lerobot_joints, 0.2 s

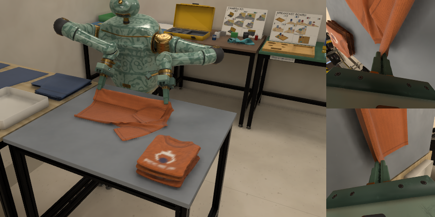R joints 126 3 -107 114 -139 96 -4, 485 40 79, 55 0 -84, 84 0 55, 3. L joints 87 87 -71 135 83 -100 -3, 489 423 85, 52 31 -80, -84 -1 -55, 4. Torso joints 180. Base. Camera 1633 915 686, -81 -36 -45, -42 91 3
{"right_j1.pos": 126.1, "right_j2.pos": 2.6, "right_j3.pos": -106.7, "right_j4.pos": 114.0, "right_j5.pos": -138.7, "right_j6.pos": 96.1, "right_j7.pos": -3.9, "right_grip.pos": 3, "left_j1.pos": 86.8, "left_j2.pos": 87.1, "left_j3.pos": -71.1, "left_j4.pos": 135.0, "left_j5.pos": 83.0, "left_j6.pos": -100.0, "left_j7.pos": -3.5, "left_grip.pos": 3, "t1.pos": 180.3, "forward.pos": 0.0, "left.pos": 0.0, "turn_left.pos": 0.0}

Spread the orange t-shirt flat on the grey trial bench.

{"right_j1.pos": 124.6, "right_j2.pos": 2.0, "right_j3.pos": -107.0, "right_j4.pos": 115.3, "right_j5.pos": -138.5, "right_j6.pos": 96.4, "right_j7.pos": -2.3, "right_grip.pos": 2, "left_j1.pos": 85.1, "left_j2.pos": 88.6, "left_j3.pos": -72.1, "left_j4.pos": 136.7, "left_j5.pos": 82.7, "left_j6.pos": -99.2, "left_j7.pos": -3.1, "left_grip.pos": 1, "t1.pos": 180.3, "forward.pos": 0.0, "left.pos": 0.0, "turn_left.pos": 0.0}
